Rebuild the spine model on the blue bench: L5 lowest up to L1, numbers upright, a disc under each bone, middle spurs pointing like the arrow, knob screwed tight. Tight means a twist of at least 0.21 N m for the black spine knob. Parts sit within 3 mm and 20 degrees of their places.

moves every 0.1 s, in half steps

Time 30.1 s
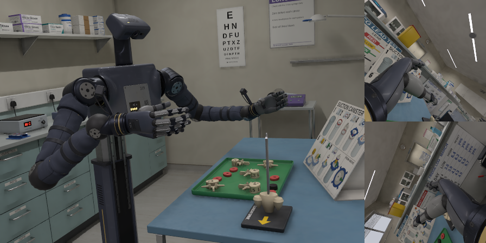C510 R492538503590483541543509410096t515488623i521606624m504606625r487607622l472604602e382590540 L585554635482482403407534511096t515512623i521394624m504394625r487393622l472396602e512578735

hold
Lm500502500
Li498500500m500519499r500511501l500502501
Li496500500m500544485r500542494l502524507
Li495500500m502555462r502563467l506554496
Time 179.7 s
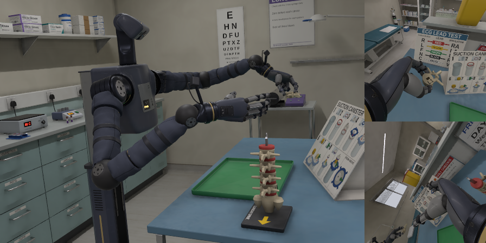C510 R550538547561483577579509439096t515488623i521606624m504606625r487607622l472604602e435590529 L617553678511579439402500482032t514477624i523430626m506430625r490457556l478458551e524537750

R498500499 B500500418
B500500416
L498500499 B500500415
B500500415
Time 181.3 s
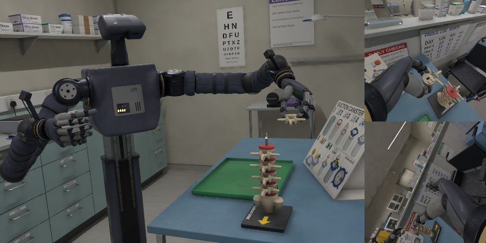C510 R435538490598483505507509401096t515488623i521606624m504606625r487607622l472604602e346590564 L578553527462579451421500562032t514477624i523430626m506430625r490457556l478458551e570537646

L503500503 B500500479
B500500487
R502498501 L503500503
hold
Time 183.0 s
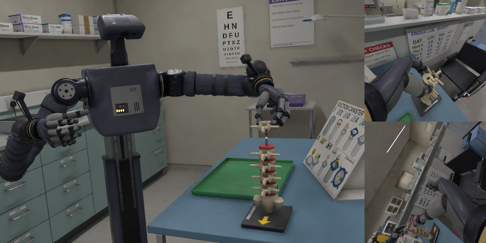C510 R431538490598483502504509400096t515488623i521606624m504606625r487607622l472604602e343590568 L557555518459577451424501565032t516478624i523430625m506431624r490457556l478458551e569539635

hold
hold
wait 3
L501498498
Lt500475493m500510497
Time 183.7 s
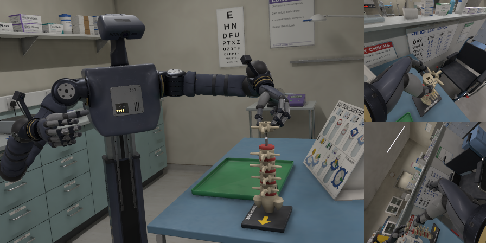C510 R431538490598483502504509400096t515488623i521606624m504606625r487607622l472604602e343590568 L557555517459577451424501565032t516478624i523430625m506431624r490457556l478458551e569539635

hold
hold
L499502502
L499506502
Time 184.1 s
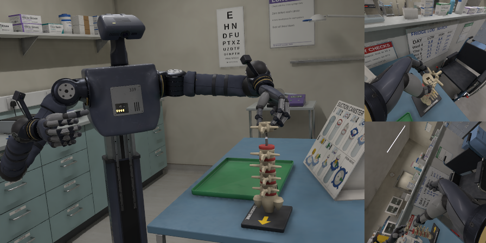C510 R431538490598483502504509400096t515488623i521606624m504606625r487607622l472604602e343590568 L557555517459577451424501566032t514478624i523430625m506430625r490457556l478458551e569539635

L499508502
L499508502
L500508500
L500508500
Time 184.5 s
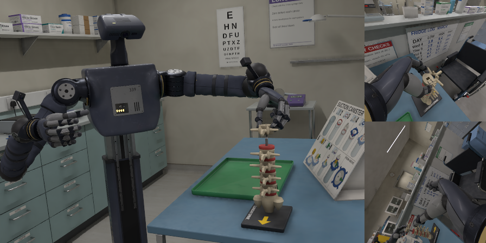C510 R431538490598483502504509400096t515488623i521606624m504606625r487607622l472604602e343590568 L557557518459577451424501565032t514478624i523430625m506430625r490457556l478458551e569540635

L500506500
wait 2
Lt503475493m500512496
hold
L499504502
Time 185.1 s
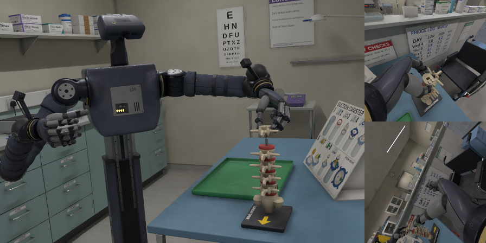C510 R431538490598483502504509400096t515488623i521606624m504606625r487607622l472604602e343590568 L557558518459577451424501565032t514478624i524430625m507430625r490457556l478458551e569540636

L499510502
L500520500
L500530500
L500532500t501487497i499507498m500506498
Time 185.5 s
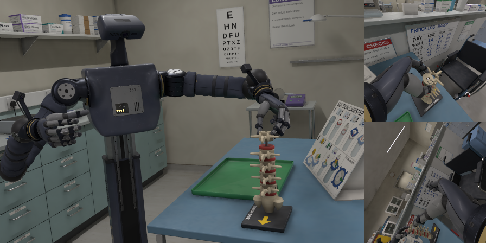C510 R431538490598483502504509400096t515488623i521606624m504606625r487607622l472604602e343590568 L557563518459577452424501565033t514478624i524430625m507430625r490457556l478458551e569542636

L500524500t500499500i500501500m500501500e500504504
L500514500t500501500i500498500m500499500e501498503
Lt500502500i500497500m500497500
Lt500503500i500496500m500496500
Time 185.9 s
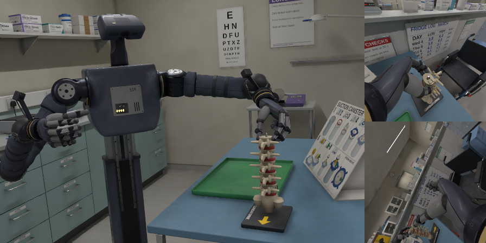C510 R431538490598483502504509400096t515488623i521606624m504606625r487607622l472604602e343590568 L557566518459577451424501565038t514480624i524428626m507428625r490457556l478458551e569542637

Lt500505500i500494500m500494500r500501502l500501501
Lt501504500r500503503l501502505
Lt501502500i500497500r500502506l500501503
Lr500501504l501501505
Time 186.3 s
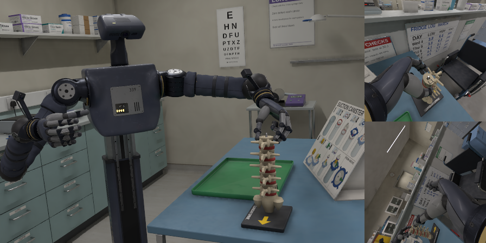C510 R431538490598483502504509400096t515488623i521606624m504606625r487607622l472604602e343590568 L557566518459577451424501565047t515484624i524422626m507422625r490460560l478460555e569542637

L500496500l501501504
L499488502t500499500r500500502
L504482506r500500502l500501502
L514478517r500500502
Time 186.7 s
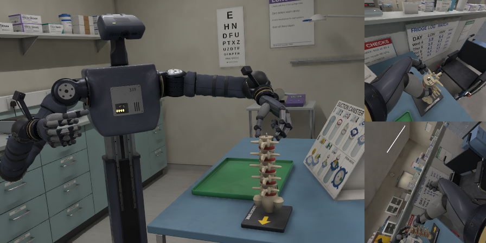C510 R431538490598483502504509400096t515488623i521606624m504606625r487607622l472604602e343590568 L558563518459577451424501566046t515484624i524422626m507422625r490460563l479461559e569541637

L527476532r500500502l500500501
L539480546r500500502
L541484549r500500502
L533490539
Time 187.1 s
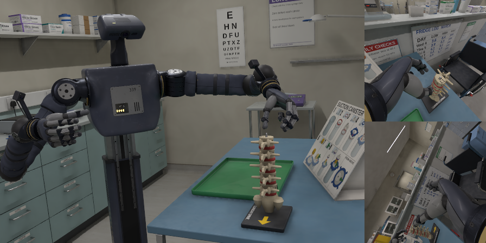C510 R431538490598483502504509400096t515488623i521606624m504606625r487607622l472604602e343590568 L566559528459577451424501565046t515484624i524422626m507422625r490460565l478461559e571539646

L519494522
L507498508
L502500501
hold
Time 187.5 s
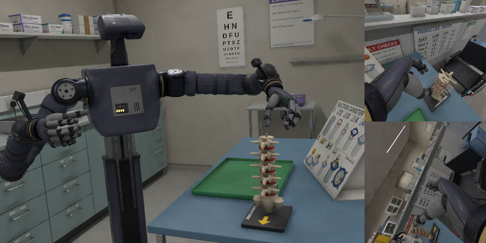C510 R431538490598483502504509400096t515488623i521606624m504606625r487607622l472604602e343590568 L567559529459577451424501565046t515484624i524422626m507422625r490460566l478461559e571539649

hold
L500506504503506499500t500499500i500501500m500501500
L503514508503514497500t500492499i500504499m500504499r500500499l500500499
L506526516504524495500t500498500i500503500m500503500r500500501l501500500
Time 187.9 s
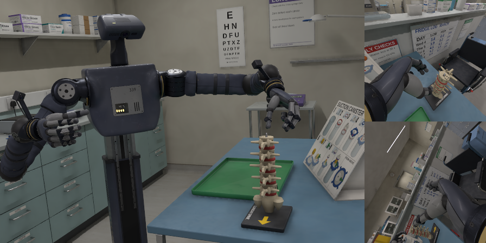C510 R431538490598483502504509400096t515488623i521606624m504606625r487607622l472604602e343590568 L568561531457579456429501571040t515480624i524425625m507425625r490460565l478461559e571539649

L506538525507534494500t500492499i500504499m500504499r500500499
L509550533504546495500t500502501i500500501m500500501r500500501l500500501
L512558536500552500500i500499500
L514560537498554505500
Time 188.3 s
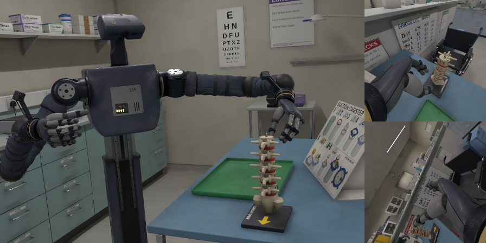C510 R431538490598483502504509400096t515488623i521606624m504606625r487607622l472604602e343590568 L569572538446580474457500590040t515480625i524425625m507425626r490460566l478461560e571541652

L512560536499556508500
L510560537499556506500
L508560536498556504500
L506558536499556493500e493518453
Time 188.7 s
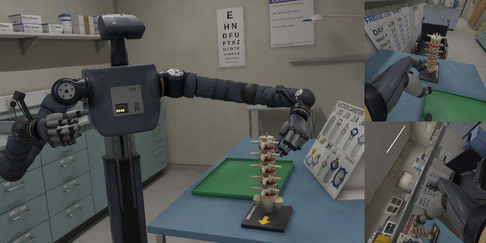C510 R431538490598483502504509400096t515488623i521606624m504606625r487607622l472604602e343590568 L571585547437578498496500600041t515481625i524425625m507425626r490460566l478461560e569548645

L503556537498556479500
L502554538496554465500
L500556539491554456500
L501554542483554451500
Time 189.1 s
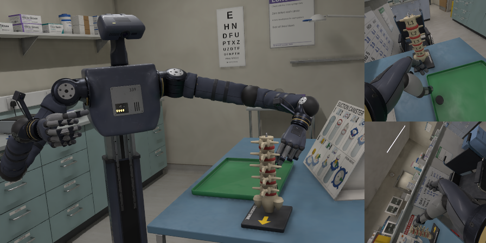C510 R431538490598483502504509400096t515488623i521606624m504606625r487607622l472604602e343590568 L573597556462592514536501593041t515481625i524425625m507425626r490460566l478461560e568550641

L500554544477554450500
L500550539474548455500
L500542533477542463500
L500530524483530475500
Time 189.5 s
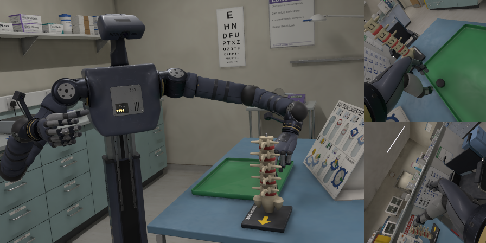C510 R431538490598483502504509400096t515488623i521606624m504606625r487607622l472604602e343590568 L574608564496600504565500576041t515481625i524425625m507425626r490460566l478461560e569550650

L500518515489518486500
L499508506494508495500
hold
hold
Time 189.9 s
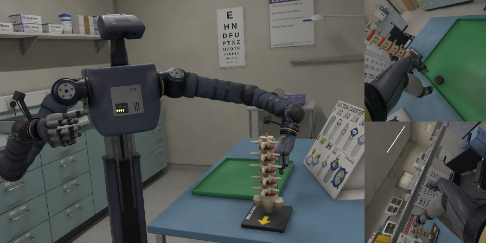C510 R431538490598483502504509400096t515488623i521606624m504606625r487607622l472604602e343590568 L574610565500600500569500572041t515481625i524425625m507425626r490460566l478461560e569550653

L495506506
L490516513
L485530518
L485540518
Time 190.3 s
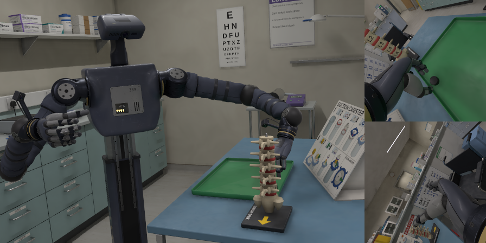C510 R431538490598483502504509400096t515488623i521606624m504606625r487607622l472604602e343590568 L572614567500600500569500572041t515481625i524425625m507425626r490460566l478461560e569551656

L491542511e499506502
L497536503t500495499i500504500m500505499e499504497
L500524500t500494499i500511500m500511499
L500512500t500495500m500506500
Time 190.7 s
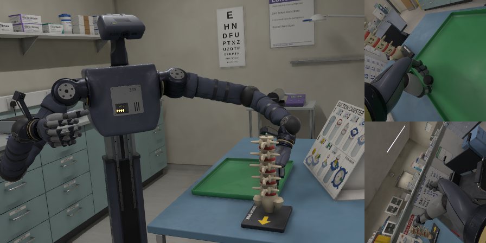C510 R431538490598483502504509400096t515488623i521606624m504606625r487607622l472604602e343590568 L571621568499600500569500572033t515477624i524429625m507430625r490460566l478461560e569552656

Lt500497500i500505500m500505500
Lt500497500i500503500m500503500
Lt500499500i500501500m500501500
Lt500495499i499503499m500502499r500500497l501500498
Lt501494499i499503499
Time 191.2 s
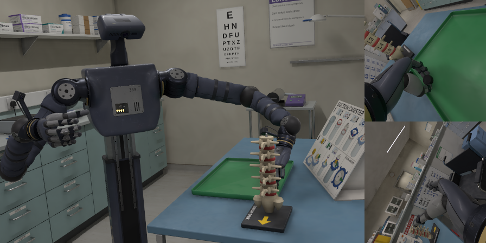C510 R431538490598483502504509400096t515488623i521606624m504606625r487607622l472604602e343590568 L571621568499600500569500572025t515475624i524435625m507435625r490460565l479461559e569552656

Lr500500497l501500497
Li500503499m500502499r500500497l501500497
Lt500493498i500505499m499504499r500500497
Lr500500497l500500498
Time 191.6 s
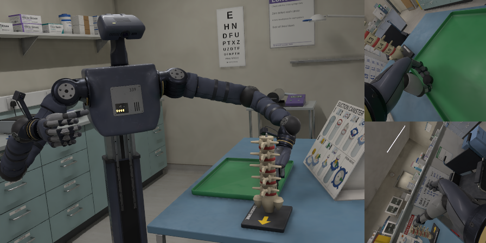C510 R431538490598483502504509400096t515488623i521606624m504606625r487607622l472604602e343590568 L571621568500600500569500572024t515475624i524436625m506435625r490460561l479461556e569552656

L500492500r500500497l500500498
L500482500
L500464500502498501500t501492499r500499497l500499498
L499448497505494504500l500499498
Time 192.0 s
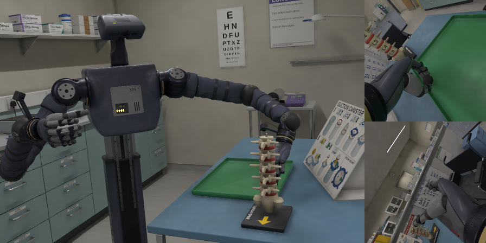C510 R431538490598483502504509400096t515488623i521606624m504606625r487607622l472604602e343590568 L571617568499600501569500573024t515475624i524436625m506436625r490460559l479461554e569551656

L500432491510484511500
L499420482514470517500t501491498r499499499l500499499
L498410475515456524500i499505499l500499499
L497404472515446529500
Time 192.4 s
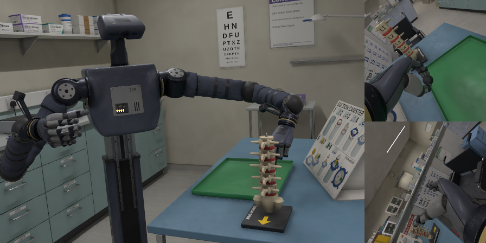C510 R431538490598483502504509400096t515488623i521606624m504606625r487607622l472604602e343590568 L570598564483598509548500588024t515474624i524436625m506435625r490458557l478459552e570547655

L497402472515440531500r500499499l500499499
L497400472510440531500t501491498m500504499
L496400474506440527500t501490498i499506499r500499499
L496400474503438519500i499506498m500505498e503466523
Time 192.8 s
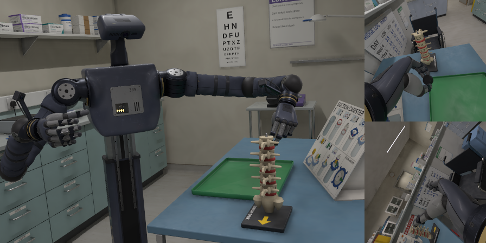C510 R431538490598483502504509400096t515488623i521606624m504606625r487607622l472604602e343590568 L569576558461592502505500600024t515474624i524436626m506435625r490458556l478458551e571542657

L490402474501438503500e503464519
L485406469503440488500r500499500e503468503
L481422454505444478500
L476442437510448474500
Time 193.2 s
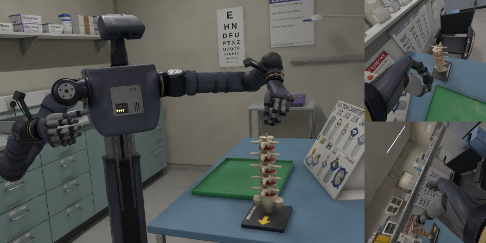C510 R431538491598483502504509400096t515488623i521606624m504606625r487607622l472604602e343590568 L566558550472596490463499593023t515475624i524436625m506436625r490457556l478458551e571536656

L472466417513450471500
L471484404515454472500
L469492403518458475500
L470496412519462478500
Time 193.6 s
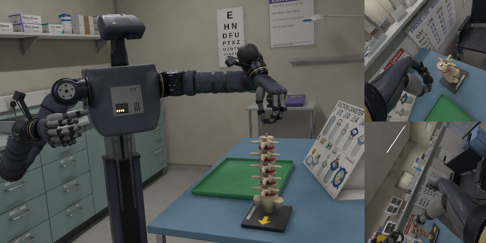C510 R431538490598483502504509400096t515488623i521606624m504606625r487607622l472604602e343590568 L561554531494600495435499576023t515475624i524436625m506436625r490457556l478458551e568533630

L475498434514472484500
L486500458509482491500
L495502482503490497500
hold
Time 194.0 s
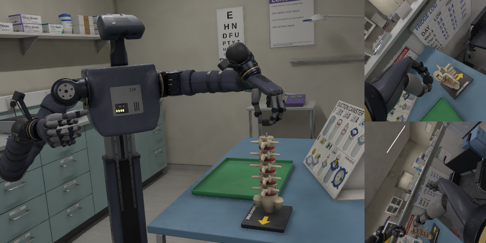C510 R431538490598483502504509400096t515488623i521606624m504606625r487607622l472604602e343590568 L559554523500600500426500567023t515475624i524436625m506436625r490457556l478458551e562531614

L499504502500500500500t501489497m500504499
hold
hold
L500500500
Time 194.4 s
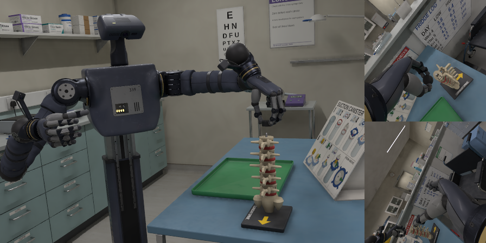C510 R431538490598483502504509400096t515488623i521606624m504606625r487607622l472604602e343590568 L558554523500600500426500568023t515474624i524436625m506436625r490457556l478458551e562531614

L498500495
L496500485
L490504474
L488508468
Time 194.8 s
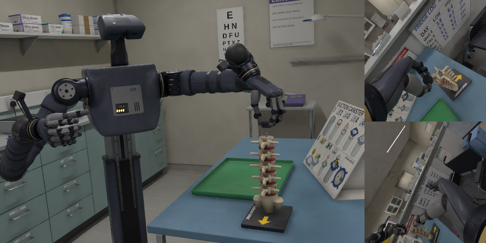C510 R431538490598483502504509400096t515488623i521606624m504606625r487607622l472604602e343590568 L557555519500600500426500568023t515474624i524436625m506436625r490457556l478458551e561531611

L488510473
L496510485
L500508496
hold
